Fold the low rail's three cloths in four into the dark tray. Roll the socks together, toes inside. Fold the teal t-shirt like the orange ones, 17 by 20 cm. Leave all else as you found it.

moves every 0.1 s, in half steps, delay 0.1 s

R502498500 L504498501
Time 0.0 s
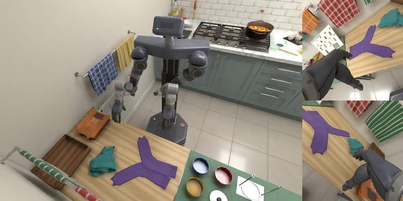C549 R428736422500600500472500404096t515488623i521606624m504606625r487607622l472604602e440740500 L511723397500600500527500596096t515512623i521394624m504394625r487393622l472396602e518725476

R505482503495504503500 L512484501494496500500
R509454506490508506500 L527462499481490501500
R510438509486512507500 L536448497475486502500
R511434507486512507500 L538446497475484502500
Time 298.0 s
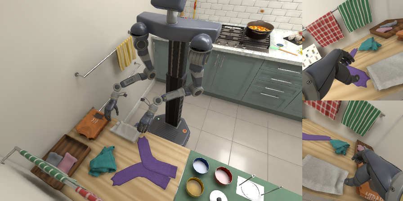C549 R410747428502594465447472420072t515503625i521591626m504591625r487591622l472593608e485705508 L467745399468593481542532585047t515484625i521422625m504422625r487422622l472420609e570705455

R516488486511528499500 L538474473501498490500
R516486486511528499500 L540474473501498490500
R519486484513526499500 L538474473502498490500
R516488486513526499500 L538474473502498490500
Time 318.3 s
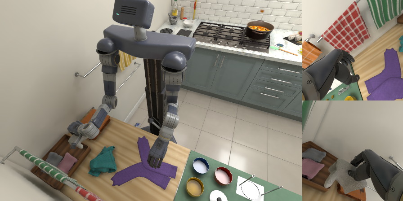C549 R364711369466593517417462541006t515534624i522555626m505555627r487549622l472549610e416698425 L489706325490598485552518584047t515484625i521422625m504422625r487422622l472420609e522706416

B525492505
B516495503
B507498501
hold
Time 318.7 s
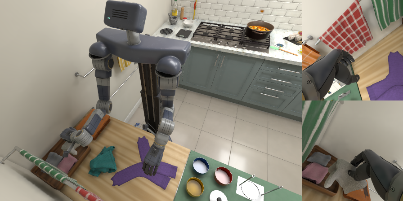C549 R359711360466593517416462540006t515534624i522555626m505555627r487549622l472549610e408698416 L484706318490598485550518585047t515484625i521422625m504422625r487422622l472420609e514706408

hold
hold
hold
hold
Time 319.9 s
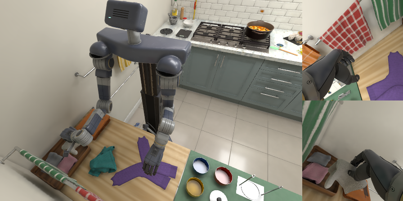C549 R359711360466593517417462540006t515534624i522555626m505555627r487549622l472549610e407698415 L485706318490598485550518585047t515484625i521422625m504422625r487422622l472420609e514706408

R501532502e500534498 L499534504e500534498
R501544502e500542500 L501544502e500542502
R500550502e500542500 L501550502e499542504
R500548502e500542500 L501546502e499540504
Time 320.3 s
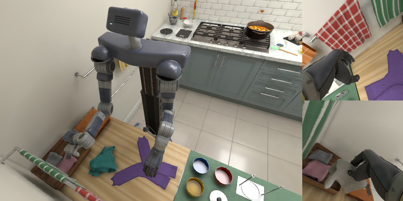C549 R359720360466593517416462540006t515534624i522555626m505555627r487549622l472549610e408705415 L485715318490598485550518585047t515484625i521422625m504422625r487422622l472420609e514712408

R501540502e500540500 L500540502e500540498
R501536502e500540498 L500538502e501540496
R501532502e499540498 L500532502e500542492
R501520502e497532495 L501520502e499536487
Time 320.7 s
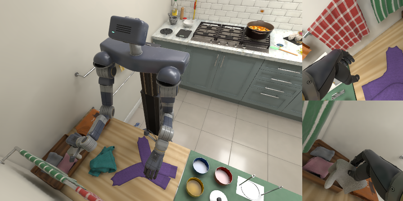C549 R359729360466593517416462540006t515534624i522555626m505555627r487549622l472549610e408714415 L484725318490598485550518585047t515484625i521422625m504422625r487422622l472420609e514722409

hold
R500498502
hold
hold
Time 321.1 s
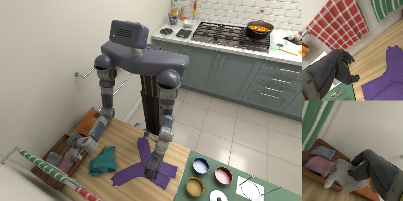C549 R359731360466593517417462540006t515534624i522555626m505555627r487549622l472549610e407718415 L484726318490598485550518584047t515484625i521422625m504422625r487422622l472420609e514726407

hold
hold
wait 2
R472500513e505504505
R444504527501500502500e503506513
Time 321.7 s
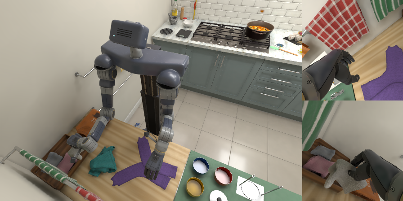C549 R359731360466593517416462540006t515534624i522555626m505555627r487549622l472549610e407718415 L484726318490598485550518585047t515484625i521422625m504422625r487422622l472420609e514726408

R434506531
R434504531499500504500
R434502531501502504500
R437504529
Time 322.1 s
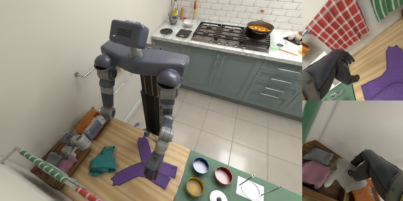C549 R345732366465592517417461540006t515534624i522555626m505555627r487549622l472549610e406719418 L484726318490598485550518584047t515484625i521422625m504422625r487422622l472420609e514726408

R437504529501500502500
R437504529
R435504529499500504500
R437504527501500504500
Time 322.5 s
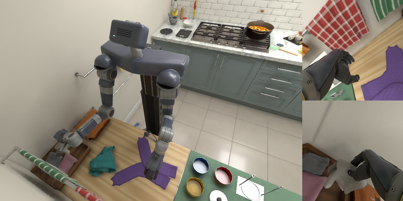C549 R331733372464591519418459540006t515534624i522555626m505555627r487549622l472549610e403719421 L484726318490598485550518585047t515484625i521422625m504422625r487422622l472420609e514726408

R450514525501500504500
R464524520501500504500
R471530517
R471530517501500504500
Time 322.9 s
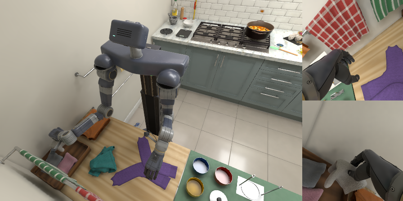C549 R319737377462590519419457540006t515534624i522555626m505556627r487549622l472549610e401720422 L484726318490598485550518584047t515484625i521422625m504422625r487422622l472420609e514726408

R470530519501500504500
R470528519501500504500
R471528517501500504500
R471528515
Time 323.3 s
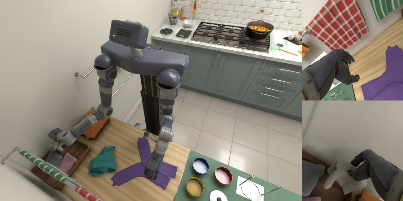C549 R312744380459589520420455539006t515534624i522555626m505556627r487549622l472549610e400720424 L484726318490598485550518584047t515484625i521422625m504422625r487422622l472420609e514726408

R481526510501500502500
R492524506
R499522504
R501524502
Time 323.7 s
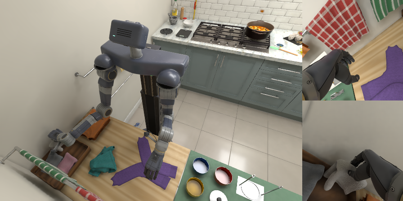C549 R307750383458588521421453539006t515534624i522555626m505556627r487549622l472549610e399720424 L484726318490598485550518584047t515484625i521422625m504422625r487422622l472420609e514726408

R500524502
R500522502
R507520498
R518520492499500498500
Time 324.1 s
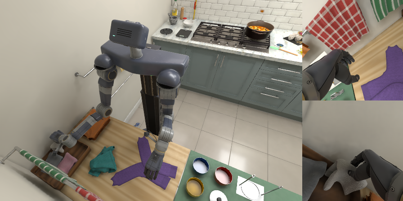C549 R307756383458588521421453539006t515534624i522555626m505556627r487549622l472549610e399720424 L484726318490598485550518584047t515484625i521422625m504422625r487422622l472420609e514726408

R525520492
R525518492499500498500
R523518491
R523520489499500498500
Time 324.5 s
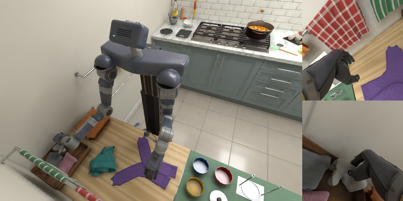C549 R311760381459589520420455539006t515534624i522555626m505556627r487549622l472549610e400720424 L484726318490598485550518584047t515484625i521422625m504422625r487422622l472420609e514726408

R523522491
R521520491499500498500
R523518491499500498500
R523518491499502498500
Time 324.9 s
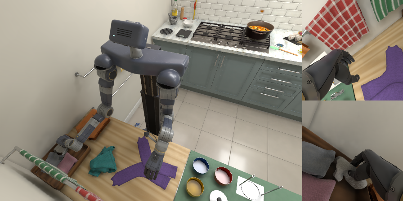C549 R316765378461590519419456539006t515534624i522555626m505556627r487549622l472549610e401720424 L484726318490598485550518584047t515484625i521422625m504422625r487422622l472420609e514726408

R523516491499502498500
R521510491499500496500
R520508493
R520508493497500497500
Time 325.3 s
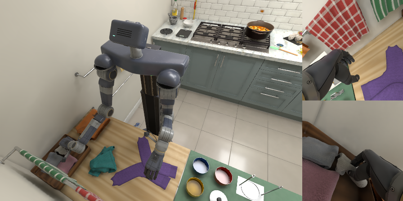C549 R321769376463591519418459540006t515534624i522555626m505555627r487549622l472549610e402720423 L484726318490598485550518584047t515484625i521422625m504422625r487422622l472420609e514726408

R521508491497500497500
R521508491499500498500
R521510491499500496500
R518508492
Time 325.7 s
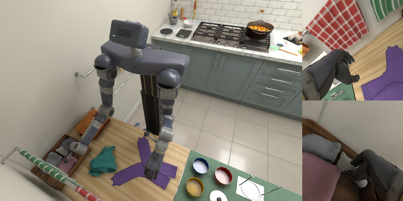C549 R325771374465592517418461541006t515534624i522555626m505555627r487549622l472549610e403720422 L484726318490598485550518584047t515484625i521422625m504422625r487422622l472420609e514726408

R511504497499500498500
hold
hold
hold
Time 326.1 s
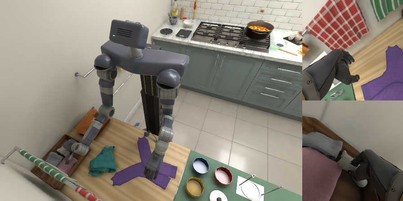C549 R328772373467593517417463541006t515533624i522555626m505555627r487549622l472549610e404720422 L484726318490598485550518584047t515484625i521422625m504422625r487422622l472420609e514726408

R497492503500500502500
R492484506501500502500
R492480506501500502500
R492478506501500504500
R492480508
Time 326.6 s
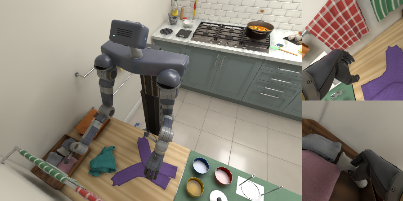C549 R326769373465592517417461541006t515534624i522555626m505555627r487549622l472549610e404720422 L484726318490598485550518585047t515484625i521422625m504422625r487422622l472420609e514726408

R490480508501500502500
R492480506501500504500
R493480504501500504500
R497494503
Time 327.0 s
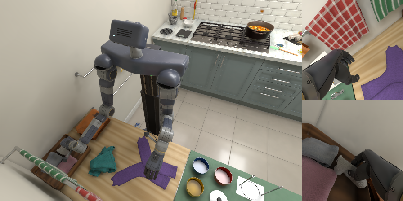C549 R324765374463591518418459540006t515534624i522555626m505555627r487549622l472549610e404721423 L484726318490598485550518584047t515484625i521422625m504422625r487422622l472420609e514726408

R502508500500500498500
R504514499499500498500
R504516499497500497500
R506516500
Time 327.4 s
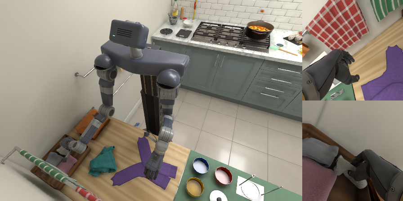C549 R324766375463591518418459540006t515534624i522555626m505555627r487549622l472549610e403720423 L484726318490598485550518584047t515484625i521422625m504422625r487422622l472420609e514726408

R506516500499500498500
R506516500499500496500
R504514499
hold
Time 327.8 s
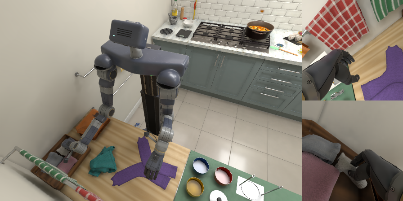C549 R325770374466592517417462541006t515534624i522555626m505555627r487549622l472549610e403720423 L484726318490598485550518584047t515484625i521422625m504422625r487422622l472420609e514726408

R501502502
hold
hold
R495484505
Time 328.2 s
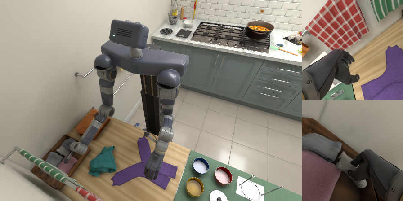C549 R326771374466593517417462541006t515534624i522555626m505555627r487549622l472549610e403720423 L484726318490598485550518584047t515484625i521422625m504422625r487422622l472420609e514726408

R488468507
R487464509
R487462509500500502500
R487462509
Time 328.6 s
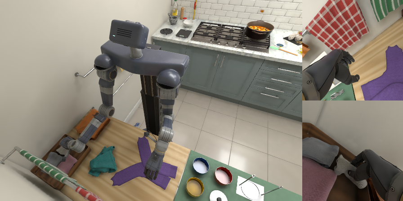C549 R323765375466593517417462541006t515534624i522555626m505555627r487549622l472549610e403721424 L484726318490598485550518584047t515484625i521422625m504422625r487422622l472420609e514726408

R487462509501500502500
R487464509
R487462509
R487462509500500502500
